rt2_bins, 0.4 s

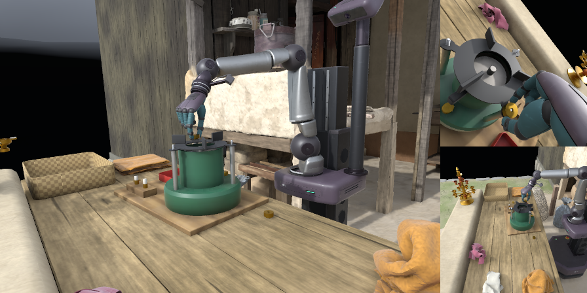R 526 -103 206, 0 0 -100, 95 33 0, 15, tips 16 26 124, 15 67 126, 6 44 63, -10 41 57, -22 41 51. Base. Camera 1095 676 347, -64 -74 -19, -75 66 -4

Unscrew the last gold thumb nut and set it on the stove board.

0 137 118 129 128 128 128 215 127 129 128 128 128 128 128 129 131 128 129 131 128 127 132 128 128 128
